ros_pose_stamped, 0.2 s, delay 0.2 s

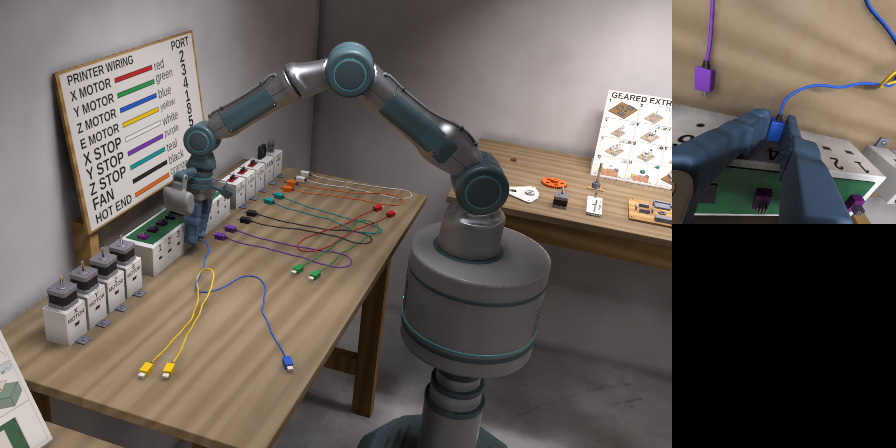R 663 247 882, 4 15 -99, -2 99 15, 18. Base. Camera -139 1629 1701, 27 -86 -43, -94 -34 7
pose: {position: {x: 0.6632, y: 0.2472, z: 0.8822}, orientation: {x: -0.010, y: 0.997, z: 0.076, w: 0.023}}
gripper: {position: 0.0181}
base: {forward: 0.0000, left: 0.0000, turn_left: 0.000}

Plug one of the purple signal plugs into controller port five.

pose: {position: {x: 0.6526, y: 0.2423, z: 0.9117}, orientation: {x: -0.010, y: 0.997, z: 0.076, w: 0.022}}
gripper: {position: 0.0265}
